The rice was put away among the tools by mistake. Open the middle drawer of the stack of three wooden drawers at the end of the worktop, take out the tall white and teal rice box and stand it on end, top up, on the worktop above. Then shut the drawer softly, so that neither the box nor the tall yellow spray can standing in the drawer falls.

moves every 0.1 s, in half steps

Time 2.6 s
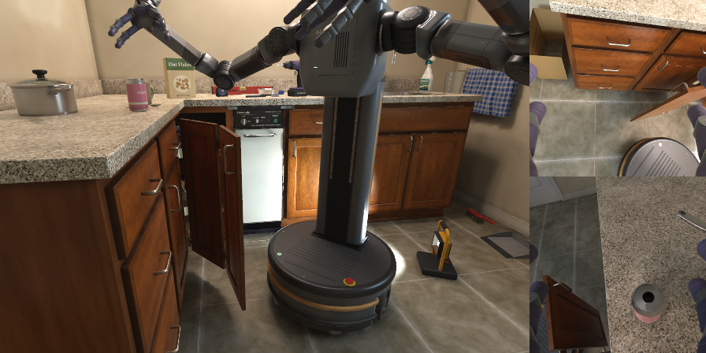C520 R392470526512557419401514495152t522413676i522587676m478587676r478413676e453503617 L520481415425567504489482598151t522588676i522412676m478412676r478588676e657495427

hold
R500506500 L500506500
R500520500e500520500 L500520500e502518500
R500534500e500536500 L500534500e498538500
R500540500e500542500 L500540500e500542500
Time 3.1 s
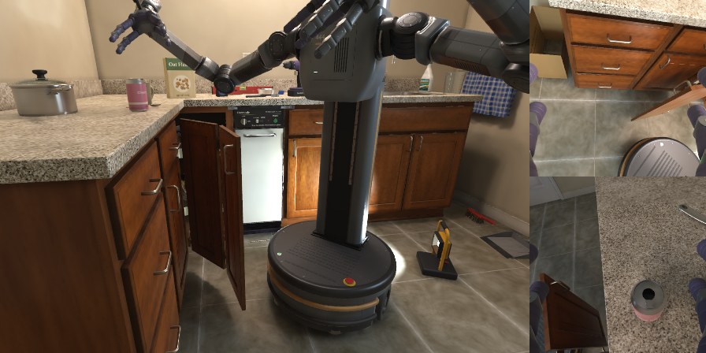C520 R392476526512557419401514495152t522413676i522587676m478587676r478413676e453508617 L520487415425567504489482598151t522588676i522412676m478412676r478588676e657499427

R500536500e500538500 L500536498e500538500
R502524500e498526500 L502524500e498530498
hold
L500500500
hold
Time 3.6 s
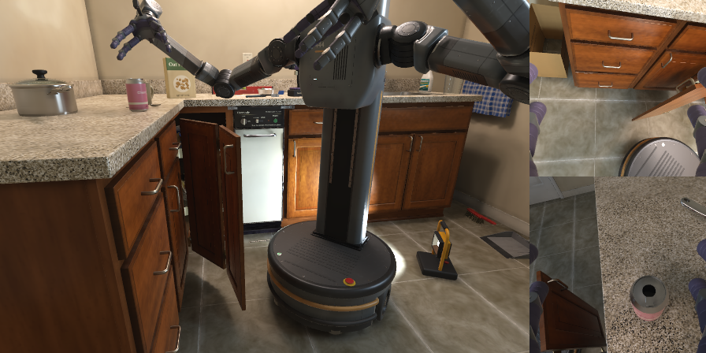C520 R392480526512557419401514495152t522413676i522587676m478587676r478413676e453513617 L520491415425566504489482598151t522588676i522412676m478412676r478588676e657505426

hold
hold
L494512501504496501500t500493500i500507500m500507500r500493500
L487526504508492501500t500488500i500512500m500512500r500488500
L475550507514488502500t500489500i500512500m500512500r500488500
L464572509518482502500t500491500i500511500m500511500r500489500
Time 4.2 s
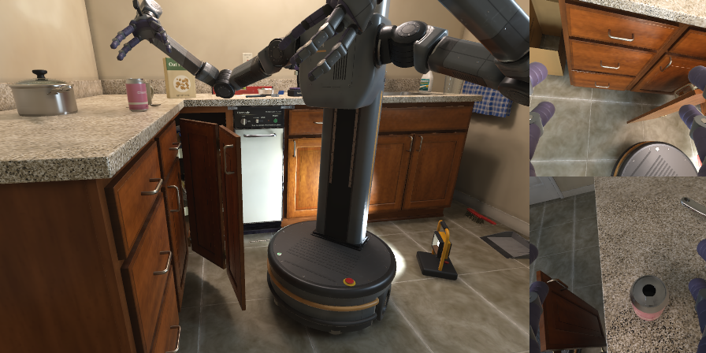C520 R392480526512557419401514495152t522413676i522587676m478587676r478413676e453513617 L517497416425566504484476596134t522577676i522423676m478423676r478577676e657507427

L456586512522478503500t500494500i500511500m500511500r500489500
L452592511525476506500t500495500i500511500m500511500r500489500
L450594511525474506500t500495500i500511500m500511500r500489500
R500500500 L452594513526474504500t500493500i500511500m500511500r500489500
L452594513526476504500t500492500i500511500m500511500r500489500
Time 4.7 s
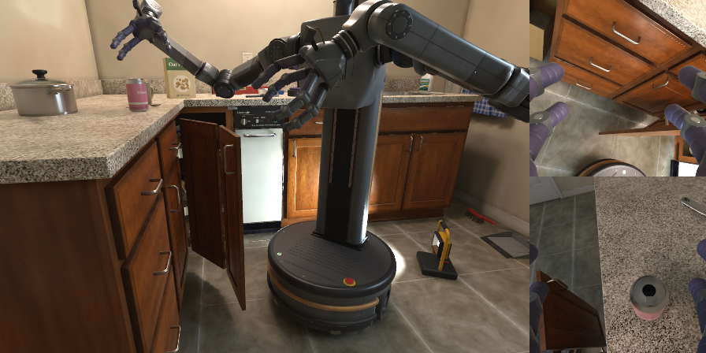C520 R392480526512557419401514495152t522413676i522587676m478587676r478413676e453513617 L503523419422563502464453581108t522567676i522440676m478439676r478560676e654517430

L452596511523474505500t500491500i500512500m500512500r500488500
L452596511523474505500t500491500i500512500m500512500r500488500
L452594513526474504500t500491500i500512500m500512500r500488500
L450594513526474504500t500491500i500512500m500512500r500488500
L450596511525474506500t500491500i500512500m500512500r500488500
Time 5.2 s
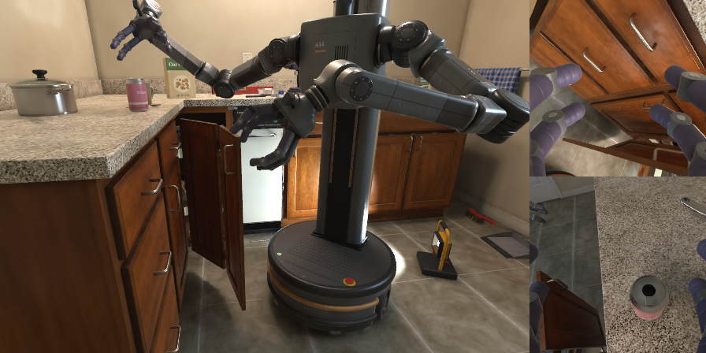C520 R392480526512557419401514495152t522413676i522587676m478587676r478413676e453513617 L491546422420560498451436559080t522554676i522455676m478455676r478545676e646530434

L452596511525474506500t500489500i500510500m500510500r500490500
L452596513524474503500t500488500i500505500m500505500r500495500
L450594511524474503500t500488500i500504500m500504500r500496500e454560540
L450594511526474504500t500496499i500507498m500507498r500493498
L450596511526474504500t500483495i500528491m500528491r500472491
